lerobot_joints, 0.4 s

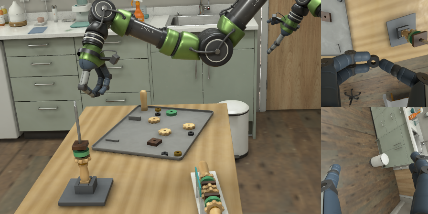R joints 6 -15 135 19 -97 30, 496 -230 241, 83 -12 -54, 38 -58 72, 126, tips 0 -75 146, 12 74 147, -12 74 147. L joints 53 34 82 -33 -93 -130, 393 741 251, 1 0 -100, -39 92 0, 14, tips 0 16 129, 12 -15 131, -12 -15 130. Torso joints 753. Base. Camera -695 1393 675, 72 -59 -35, -65 -76 -6
{"right_j1.pos": 5.6, "right_j2.pos": -14.8, "right_j3.pos": 134.9, "right_j4.pos": 18.7, "right_j5.pos": -97.2, "right_j6.pos": 29.6, "right_grip.pos": 100, "right_thumb_x.pos": 0.0, "right_thumb_y.pos": -74.9, "right_thumb_z.pos": 145.6, "right_index_x.pos": 11.5, "right_index_y.pos": 73.7, "right_index_z.pos": 146.7, "right_middle_x.pos": -11.5, "right_middle_y.pos": 73.7, "right_middle_z.pos": 146.7, "left_j1.pos": 53.4, "left_j2.pos": 34.2, "left_j3.pos": 82.5, "left_j4.pos": -33.2, "left_j5.pos": -92.9, "left_j6.pos": -129.5, "left_grip.pos": 11, "left_thumb_x.pos": 0.0, "left_thumb_y.pos": 16.0, "left_thumb_z.pos": 129.2, "left_index_x.pos": 11.5, "left_index_y.pos": -15.3, "left_index_z.pos": 130.8, "left_middle_x.pos": -11.5, "left_middle_y.pos": -15.5, "left_middle_z.pos": 130.3, "t1.pos": 752.9, "forward.pos": 0.0, "left.pos": 0.0, "turn_left.pos": 0.0}

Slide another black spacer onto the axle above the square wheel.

{"right_j1.pos": 5.7, "right_j2.pos": -14.8, "right_j3.pos": 134.9, "right_j4.pos": 18.7, "right_j5.pos": -97.2, "right_j6.pos": 29.6, "right_grip.pos": 100, "right_thumb_x.pos": 0.0, "right_thumb_y.pos": -74.8, "right_thumb_z.pos": 145.6, "right_index_x.pos": 11.5, "right_index_y.pos": 73.6, "right_index_z.pos": 146.7, "right_middle_x.pos": -11.5, "right_middle_y.pos": 73.6, "right_middle_z.pos": 146.7, "left_j1.pos": 56.5, "left_j2.pos": 43.0, "left_j3.pos": 75.3, "left_j4.pos": -39.6, "left_j5.pos": -102.4, "left_j6.pos": -119.4, "left_grip.pos": 9, "left_thumb_x.pos": 0.0, "left_thumb_y.pos": 15.0, "left_thumb_z.pos": 129.2, "left_index_x.pos": 11.5, "left_index_y.pos": -13.3, "left_index_z.pos": 130.1, "left_middle_x.pos": -11.5, "left_middle_y.pos": -14.8, "left_middle_z.pos": 130.5, "t1.pos": 752.8, "forward.pos": 0.0, "left.pos": -0.1, "turn_left.pos": 0.0}
